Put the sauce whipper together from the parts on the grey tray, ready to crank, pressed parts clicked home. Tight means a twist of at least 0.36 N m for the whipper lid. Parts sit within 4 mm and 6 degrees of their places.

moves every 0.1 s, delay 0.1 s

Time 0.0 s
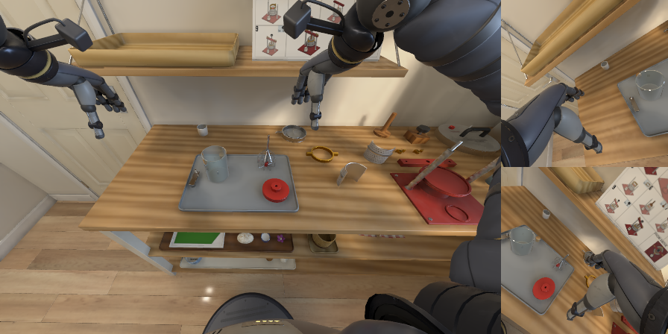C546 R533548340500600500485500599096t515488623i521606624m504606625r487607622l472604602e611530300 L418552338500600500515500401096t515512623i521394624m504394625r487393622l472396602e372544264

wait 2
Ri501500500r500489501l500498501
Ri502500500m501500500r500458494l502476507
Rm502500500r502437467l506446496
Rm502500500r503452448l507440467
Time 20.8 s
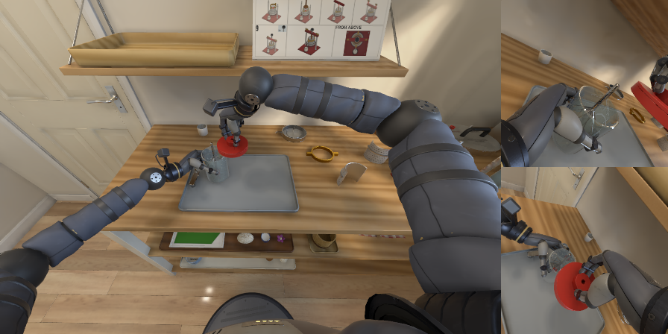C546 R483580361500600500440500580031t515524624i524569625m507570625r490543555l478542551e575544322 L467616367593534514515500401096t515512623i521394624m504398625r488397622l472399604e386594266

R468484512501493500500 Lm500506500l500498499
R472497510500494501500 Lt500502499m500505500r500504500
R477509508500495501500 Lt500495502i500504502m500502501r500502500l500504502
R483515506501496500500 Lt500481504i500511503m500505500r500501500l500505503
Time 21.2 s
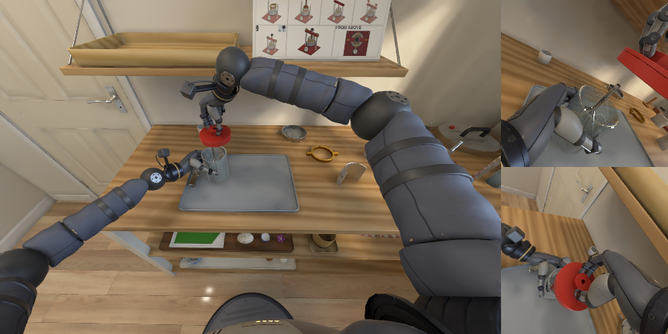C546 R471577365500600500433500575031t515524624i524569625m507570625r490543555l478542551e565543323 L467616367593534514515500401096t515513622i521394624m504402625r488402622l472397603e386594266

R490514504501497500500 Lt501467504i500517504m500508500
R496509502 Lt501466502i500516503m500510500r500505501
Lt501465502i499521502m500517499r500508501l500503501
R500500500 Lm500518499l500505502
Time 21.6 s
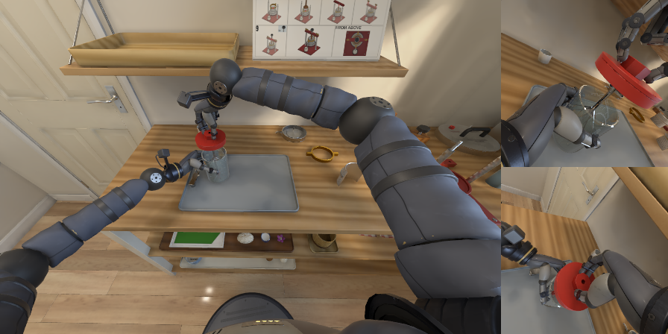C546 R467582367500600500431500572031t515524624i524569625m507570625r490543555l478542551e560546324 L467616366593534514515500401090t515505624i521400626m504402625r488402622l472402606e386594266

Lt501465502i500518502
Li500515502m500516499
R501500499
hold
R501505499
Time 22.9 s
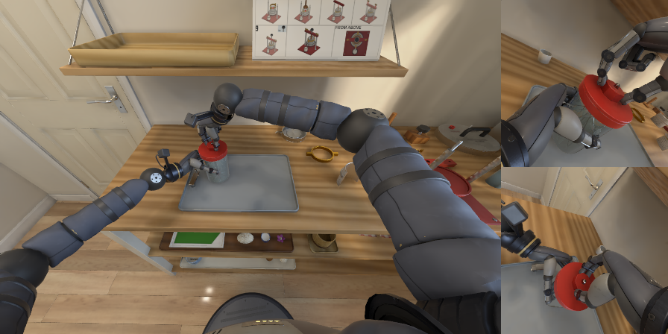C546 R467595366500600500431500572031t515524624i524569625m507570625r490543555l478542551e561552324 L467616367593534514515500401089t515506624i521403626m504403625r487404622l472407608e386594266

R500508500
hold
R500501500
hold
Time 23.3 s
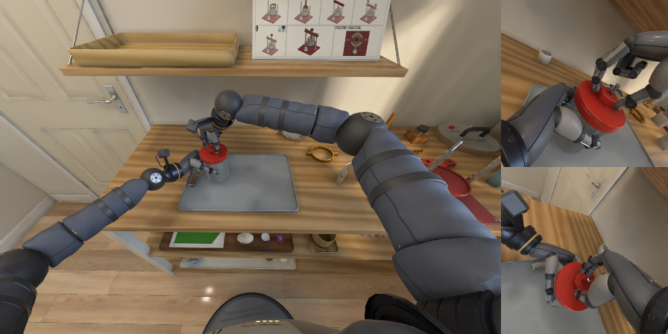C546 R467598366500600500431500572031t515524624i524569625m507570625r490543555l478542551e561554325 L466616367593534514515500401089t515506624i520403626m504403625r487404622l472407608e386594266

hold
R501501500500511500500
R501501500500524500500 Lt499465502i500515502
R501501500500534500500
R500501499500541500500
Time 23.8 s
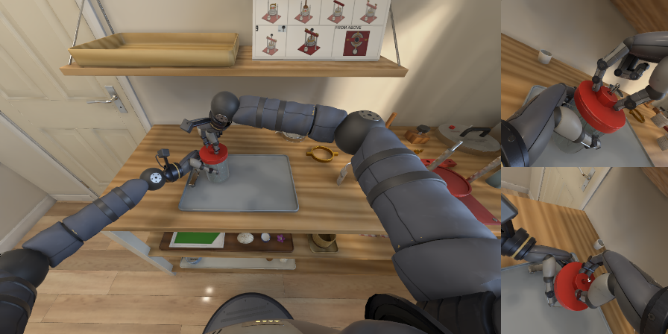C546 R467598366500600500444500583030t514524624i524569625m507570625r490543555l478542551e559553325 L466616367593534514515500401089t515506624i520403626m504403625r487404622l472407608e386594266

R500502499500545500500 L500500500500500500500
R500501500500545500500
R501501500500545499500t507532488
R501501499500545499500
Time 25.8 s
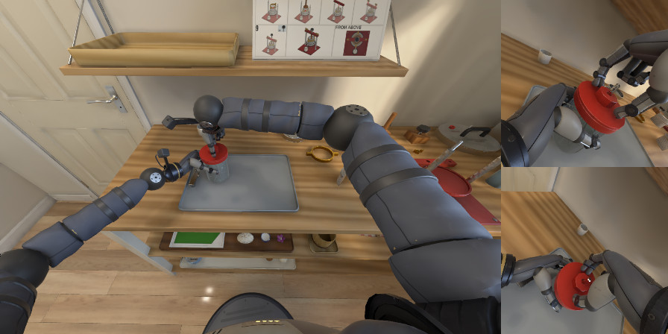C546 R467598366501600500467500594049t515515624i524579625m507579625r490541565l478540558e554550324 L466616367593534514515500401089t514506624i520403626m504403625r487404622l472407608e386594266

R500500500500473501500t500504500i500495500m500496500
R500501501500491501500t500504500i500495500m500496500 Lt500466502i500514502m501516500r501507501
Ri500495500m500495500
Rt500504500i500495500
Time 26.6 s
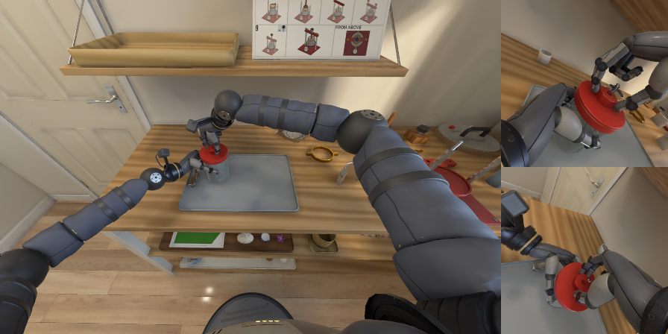C546 R467598366500600500431500573034t515522624i524569625m506571625r490540566l479539559e561553324 L466616367593534514515500401089t515506624i521403626m504403626r488404622l472407608e386594266

R500500500500522500500t502523494i498489497m500488496r500500497l501500497
R500500500500533500500t504525492i498486496m499486495r500500497
R500500500500541499500t505528491i498485496m499484495r500500497l501501498e471497500
R500500501500545499500t505530490i498484495m499483494r500500497l500500498
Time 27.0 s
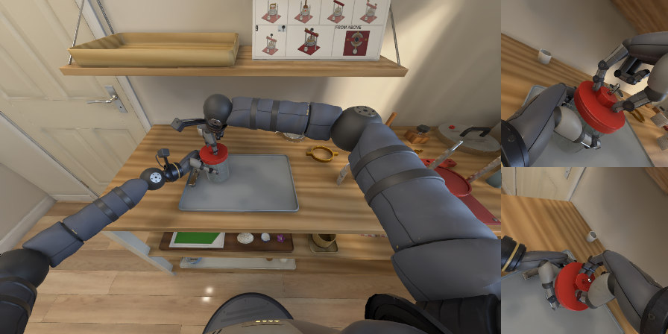C546 R467599366500600500472500596031t514524624i524569625m506570625r490540562l479540556e553551325 L466616367593534514515500401089t515506624i521403626m504403626r488404622l472407608e386594266

R500500501500545500500r500500497l500500498
R500500500500545500500t506533488i498483495m499483494l500500498
R501500500500545500500r500501497l500501498
R501500500500545500500l500501498
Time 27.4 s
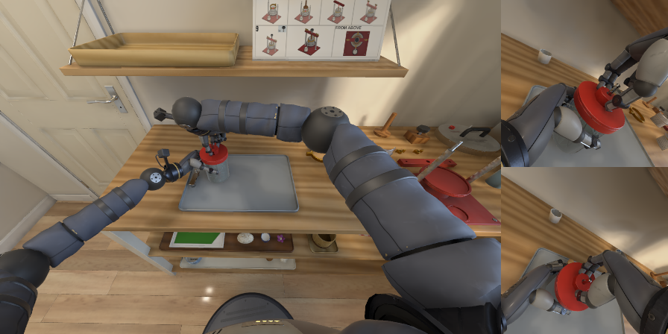C546 R467599367499600500540500592030t514524624i525568625m506569625r490540558l479540553e536550322 L466616367593534514515500401089t515506624i521403626m504403626r488404622l472407608e386594266

R500500500500541499500t505525493i497487497m500488496
R500499499500525499500t501509498i499496499m500496499r500500501l500500501
R501498500500509500500t500499500i500501500m500501500
R501498500t500498500i500502500m500502500r500499501
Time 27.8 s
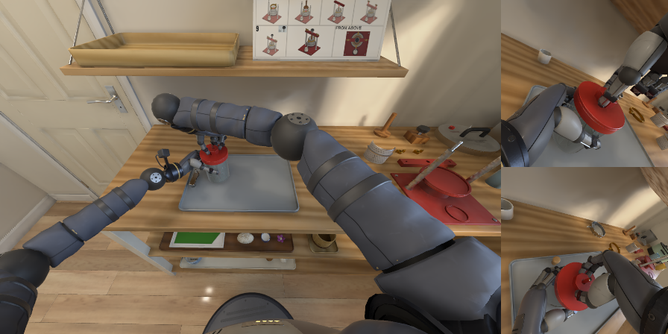C546 R467599366500600500573500569033t513522624i525570625m506570626r491541558l478540553e523551317 L467616366593534514515500401089t515506624i521403626m504403626r488404622l472407608e387594266

R501497500501498500500t500497500i500503500m500503500l500499500 Lt500467502r500506501
R500498499501493500500t500497500i500504500m500504500
R500500500500485500500t501492500i500508500m500508500r500500502l500500502
R500500500499471500500i499507500r499501505l500500503
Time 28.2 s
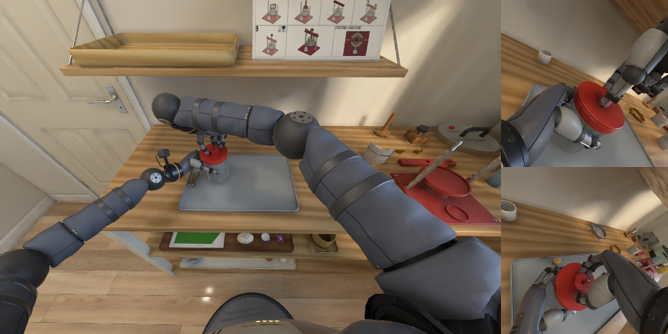C546 R467598366500600500567500574040t513519624i525574625m506574626r491540558l478540553e525550318 L467616367593534514515500401089t515506624i521403626m504403626r487404622l472407608e386594266

R501500500500459500500t501496500m501504500e544499513
R501500500500454500500r500500504
R501499500500453500500r500500502l501500502
R500499499499453501500r500500502
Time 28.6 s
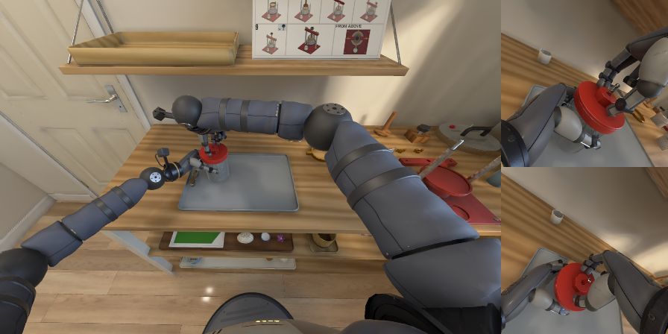C546 R467597367501600500511500599051t514514624i524579625m506580626r490540564l478540556e541549323 L466615366593534514515500401089t515506624i521403626m504403626r487404622l472407608e386594267

R500500499499453501500t501505500i500496500m500495500r500500502l501499503
R500500500500453501500i500495500
R500501500500456501500t500505500i500495500m500494500
R500502501500473501500t500504500i500495500m500494500
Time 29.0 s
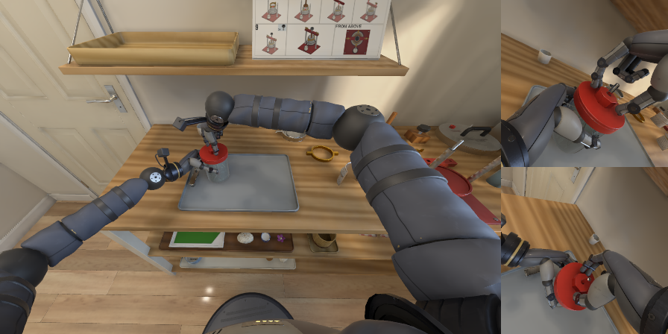C546 R467597366501600500443500582043t515518624i524575625m506575626r490540566l479539559e558550324 L466615366593534514515500401089t515506624i521403626m504403626r487404622l472407608e386594267

R500502501t500504500i500495500m500494500
R499501500500499500500t500504500i500495500m500494500
Rt500504500i500495500m500499500
Rt500499500i500494500
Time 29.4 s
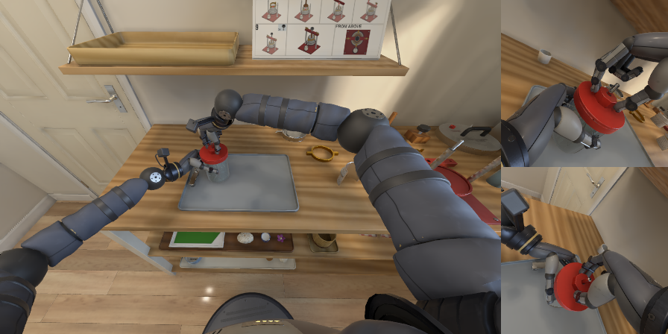C546 R467598366500600501431500572034t515521625i524570626m506570626r490540566l479539559e561552324 L467616367593534514515500401089t515506624i521403626m504403626r487404622l472407608e386594267

Rt500507499i499497499m500495498
R500501500500502500500t502519495i499492497m499489496r500500497l500501498
R501501499500511500500t503530490i498486495m499484494l500500497
R501500499500522500500t503525493i499489497m500488496r500500497l501500497
R500500500499533500500t504526492i498487496m500486495r500500497l501501498e481497501
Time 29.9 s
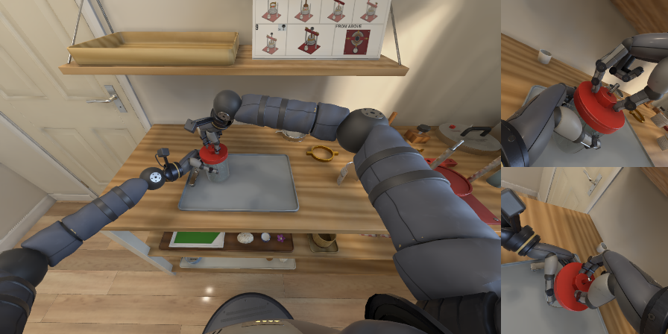C546 R467598366500600500436500577030t514523624i524568625m506569625r490540564l479539557e560552324 L466615367593534514515500401089t515506624i521403626m504403626r487404622l472407608e386594266

R500500500499541500500t504529491i497485496m500484495r500500497l501501498 Lt499468503m499517500
R500500500500545500500t505532489i497483495m499483493r500500497l500500498
R500500500500545499500r500500497l500500498
R500500500500545499500l500500498
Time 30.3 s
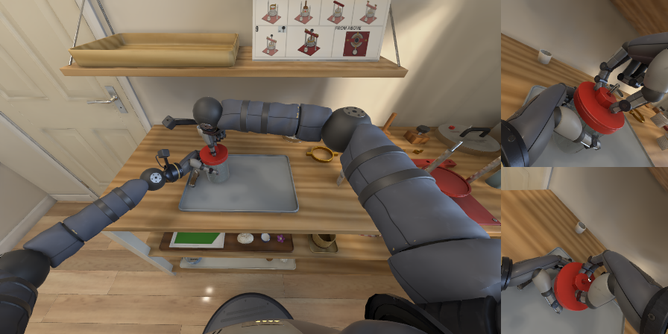C546 R467599366500600500489500599030t514523624i524568625m507568625r490540561l479540555e550551324 L466616367593534514515500401089t514507624i520403626m503403626r487404622l472407608e386595266

R501500500500545500500r500501497l500501498
R501500500500545500500
R501500499500542500500t504525493i498488497m500488496
R500499499500525499500t501509498i499496499m500496499r500500501
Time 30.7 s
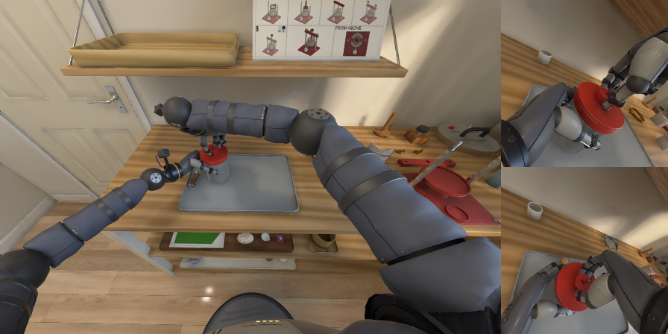C546 R467599367500600500555501584030t514523624i524568625m506568625r490541557l479541552e531550321 L466616367593534514515500401090t514507624i520403626m503403626r487404622l472407608e386595266

R500498500500508499500t500499500i500501500m500501500l500499501
R501498500t500498500i500502500m500502500r500499501
R501497499t500497500i500503500m500502500
R500498500500493500500t500496500i500504500m500503500
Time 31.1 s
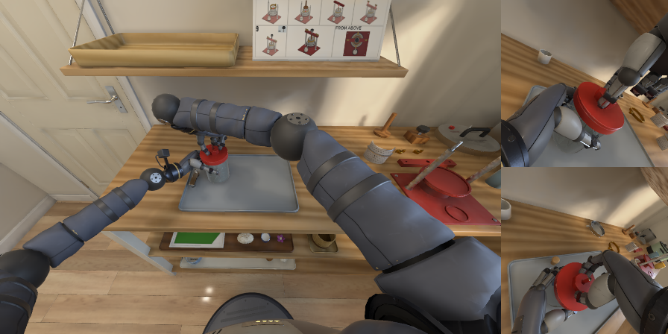C546 R467599366500600500573500569035t514520624i524570625m506571626r490540558l478540553e523550318 L466616366593534514515500401090t514507624i520403626m503403626r487404622l472407608e386595266

R500500500500484500500t501492500i500509500m500509500r500500502l500500503
R500500501500471501500t501494500e531502512
R501500501500459501500t501497500r500501504l501499503
R501500500500454500500r500500504l501499503
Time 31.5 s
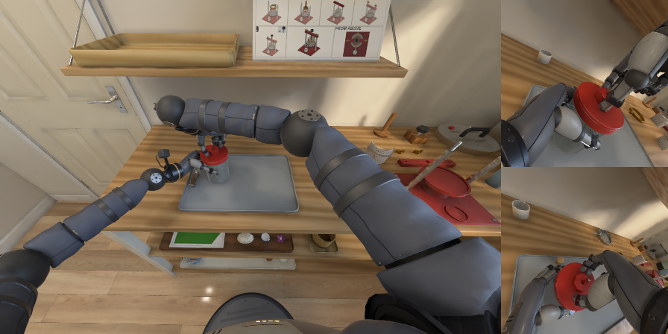C546 R467599366500600500553500585049t514514624i524578625m506578626r491540560l478540555e531551321 L467617366593534514515500401090t514507624i520403626m503403626r487404622l472407608e387595266

R501500499500453500500r500500504
R500500500500453500500l500500502
R500500500500453501500t500505500i500496500m500495500r499500502l500500502
R500501500499453501500i500495500 Lt500468503m501516499
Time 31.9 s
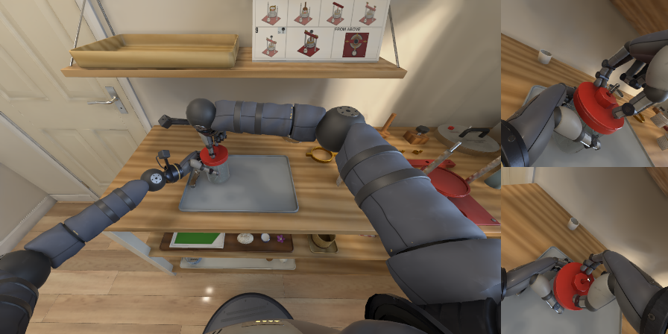C546 R467599366501600500484500599051t515513624i524580625m506580626r491540565l479539558e551551324 L466617367593534514515500401090t514507624i520403626m503403626r487404622l472407608e387595266

R500502500499457500500t500505500i500495500m500494500
R500501501500473501500t500504500i500495500m500494500
R500502501t500504500i500495500m500494500
Rt500504500i500495500m500494500
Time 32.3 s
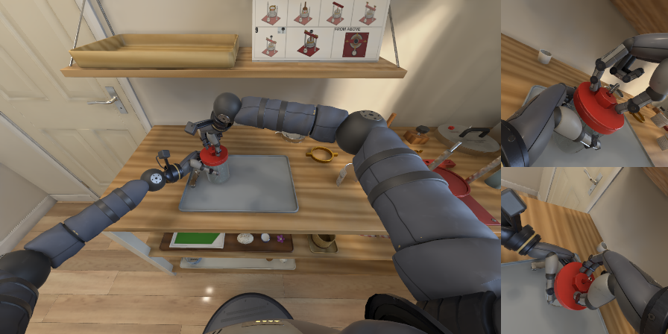C546 R467600366500600500432500573039t515519624i524574625m506573626r490540566l479539560e561553324 L466617366593534514515500401089t514507624i521403626m504403626r487404622l472407608e386595266

Rt500504500i500495500m500499500
Rt500499500i499497500
Rt501512497i499494498m500493497r500500499l500501499
R500500500500502500500t502523494i498489497m499487495r500500497l501500497
R500500500500511500500t503527492i498487496m499485495l501500497
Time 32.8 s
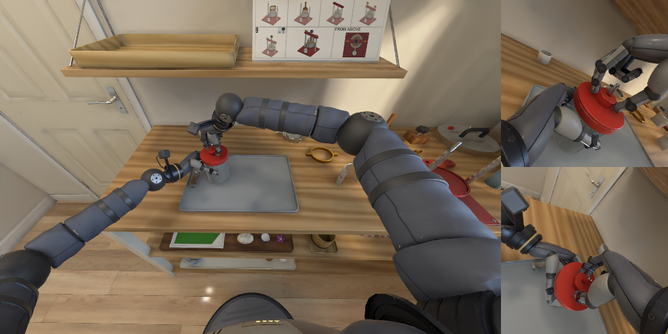C546 R467600366500600500431500573033t515522624i524569626m506570626r490540566l479539559e562554324 L466617367593534514515500401089t514507624i521403626m504403626r487404622l472407608e387595266

R500500500500522500500t503523494i498489497m500488496r500500497l501501497
R500500500500533499500t504526492i498487496m500486495r500500497l501501497e482497500
R500500500500541499500t504529491i498486496m500485495
R500500500500545500500t504527491m499486495r500501497l500500498 L500500500
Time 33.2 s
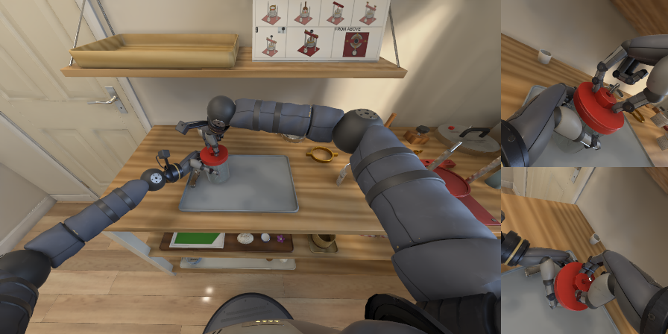C546 R467599366500600500457500590031t514523624i524568625m506569625r490540562l479540555e557552325 L466616367593534514515500401089t514507624i521403626m504403626r487404622l472407608e386595266

R500500500500545500500t505529490m499485494l500500498
R500500500500545500500t505532489i498484496m499484494r500501497l500500498
R500500500500545500500t505525493i498488497m500487496l500501498
R500500500500545500500t504524493m500488496r500501498
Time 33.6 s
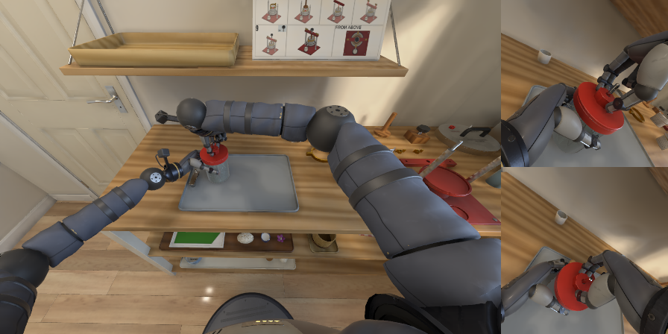C546 R467599366500600500532500595030t513523624i524568625m505568625r490541558l479540552e536550322 L467616366593534514515500401089t514507624i521403626m504403626r487404622l472407608e386594266

R500500500500541500500t503520495i499491498m500490497
R500499500500525499500t501507499i500497499m500496499r500500501
Rt500499500i500501500m500501500l500499501 Lt501469503
R500498500500501500500t500498500i500502500m500502500
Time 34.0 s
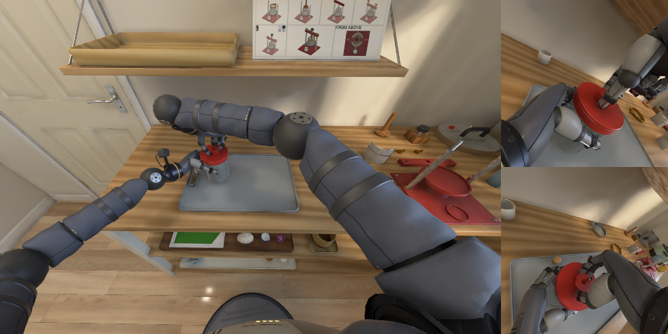C546 R467599366500600500572500570031t513522624i524569625m506569626r490541557l478541551e524551318 L467616366593534514515500401089t514507624i521403626m504403626r487404622l472407608e386594266

R501497499500499501500t501497500i500503500m500503500
R500498499500493500500t501497500i500504500m500503500
R500500500500485500500t501492500i500509500m500508499r500499503l501499503
R500500501500472500500t501494500r500498503e529502511
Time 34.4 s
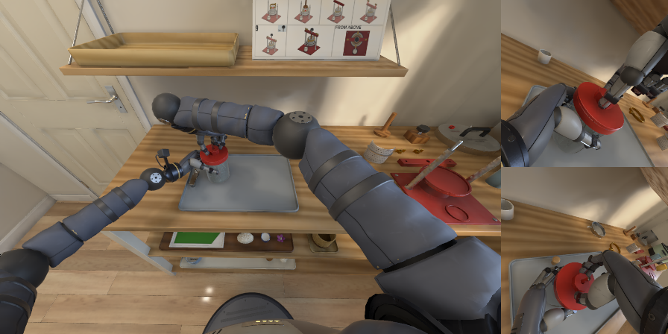C546 R467598366500600500569500572038t513519624i524572625m506573626r490541558l478540552e525550318 L467616366593534514515500401089t515507624i521403626m504403626r487404622l472407608e386594266

R501500501500459500500r500499505
R501501500500454500500m501502500r500500504l500500502
R501500500500453500500t501500500r500501503
R500500500499453501500r500500502l500500502
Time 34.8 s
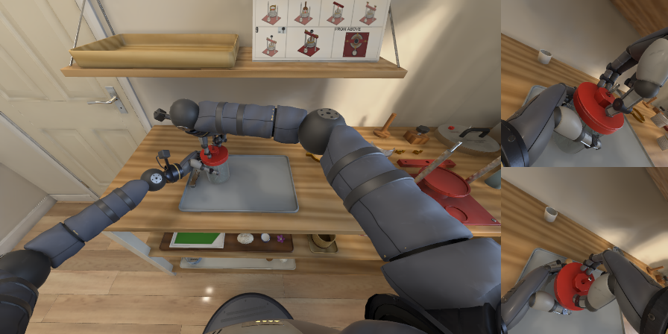C546 R467599366501600500521500598051t514513624i524580625m506580625r490540563l479539556e541551323 L466617367593534514515500401089t515507624i521403626m504403626r487404622l472407608e386595266

R500500500499453501500t500505500i500496500m500496500r500500502l500500503
R500501500500453500500i500495500
R500501500500456501500t500505500i500495500m500495500
R500501500500473501500t500504500i500495500m500495500
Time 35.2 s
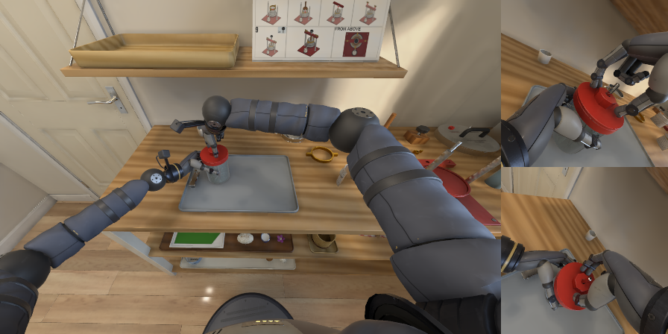C546 R467600366501600500451500587045t515517624i524577626m506577625r490540566l478539559e558552325 L466617366593534514515500401089t515507624i521403626m504403626r487404622l472407608e386595266

R500502501500491501500t500504500i500494500m500496500
Rt500504500i500494500m500495500
Rt500504500i500494500m500496500
Rt500499500i500499500m500499500 Lt499469503m500516499
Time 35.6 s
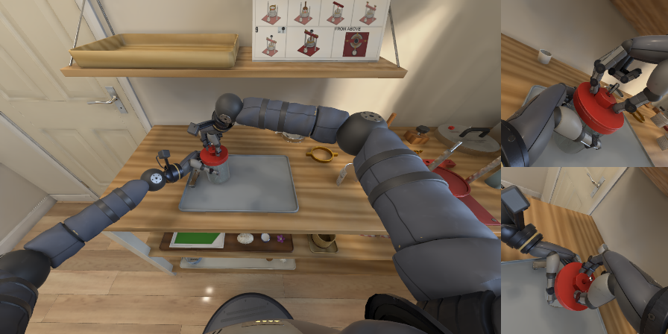C546 R467600366500600500431500572035t515521624i524570626m506571625r490540566l478539559e561554324 L467617366593534514515500401089t515507624i521403626m504403626r487404622l472407608e386595266

Rt501512497i499494498m500496498r500500499l501500499
R500500500500502500500t502525493i498488496m499490496r500500497l501501497
R500500500500511500500t503534488i497483495m499485494
R500500500500522500500r500500497l501500497
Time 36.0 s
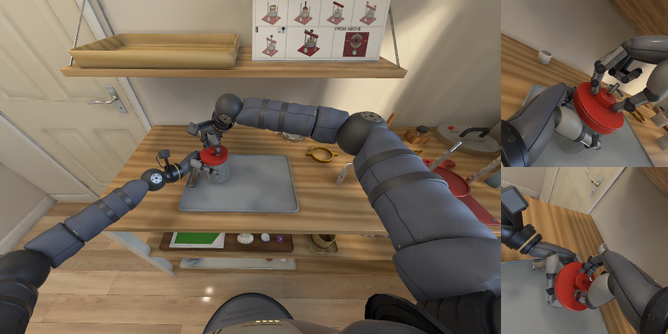C546 R467600366500600500434500575031t514523624i524568625m506570624r490540564l479539557e561554324 L467617366593534514515500401089t515507624i521403626m504403626r487404622l472407608e386595266

R500500501500533500500i498483495m500484495r500500497l500500498
R500500501500541500500t506532489r500500497l500500498
R500500501500545499500r500500497l500500498
R500500500500545499500e461499496
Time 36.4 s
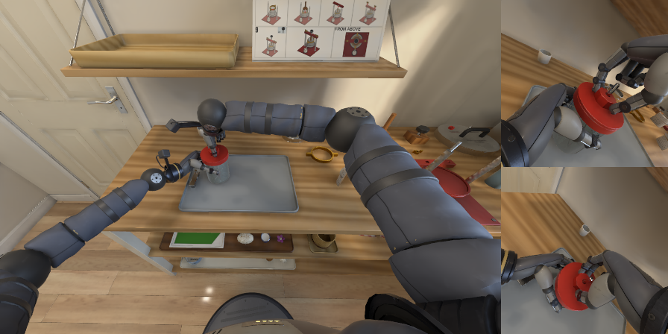C546 R467600366500600500489500599030t513523624i525567625m507570625r491540560l479540554e550550324 L467617367593534514515500401089t515507624i521403626m504403626r487404622l472407608e386595266

R500500500500545500500t506530491i497485496m499486495r500501497l500501498
R501500500500545500500t505523494i497488497m499489496l500501498 Lt498469503r501506501
R501500500500545500500
R501500500500541500500t504519495i498490497m499491497
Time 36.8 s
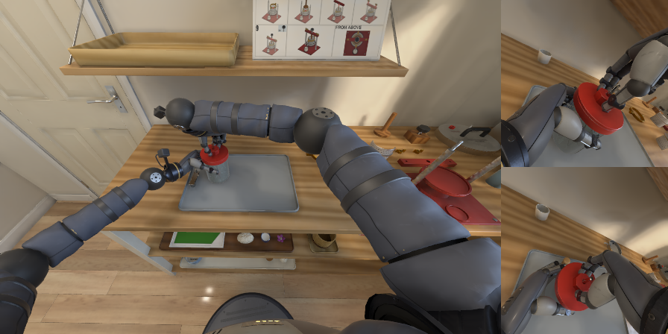C546 R467599366500600500548500588031t514523624i525568625m506570625r491541557l479540552e536550322 L467616366593534514515500401090t515507624i521403626m504403626r488404622l472407608e386594266

R501500499500525500500t501507499i500497499m500497499
R501498499500509500500t499500500i501501500m500501500r500500501l500500501
Rt500498500i500502500m500502500
R502498500500498500500t500497500i499503500m500503500
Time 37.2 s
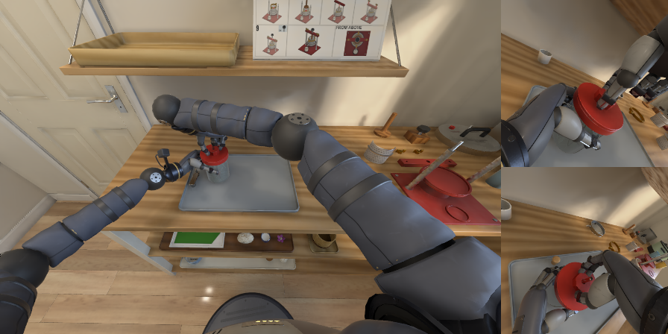C546 R467599366500600500573500569035t513521624i526570626m506571625r491541558l478541552e524551318 L466616366593534514515500401090t514507624i521403626m504403626r488404623l472407608e386594266

R501498500500493500500t500497500i499503500m500504500
R500499500500485500500t501491500i499510500m500509500r500500502l501499502
R500500501500471500500t501494500i499508500m500506500l500499504
R500500501500459500500t501497500r499501504l500499503e541501513
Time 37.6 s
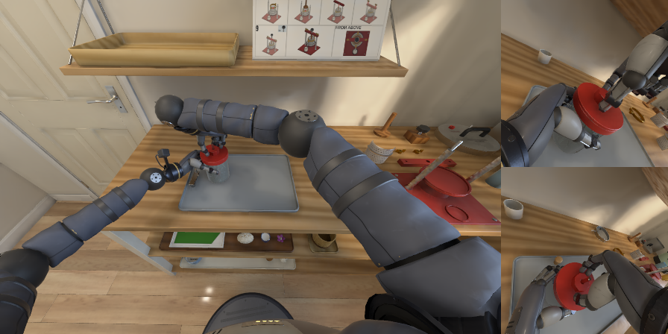C546 R467599366500600500560500580048t514514624i524577626m506578625r491540559l479540554e528550319 L467616367593534514515500401089t514507624i521403626m504403626r488404623l472407608e386594266

R501500500499454500500r499500504
R501500499499453500500l500500502
R500500499500453500500r500500502
R499500500500452501500t501505500i500496500m500496500r500500503l501500503
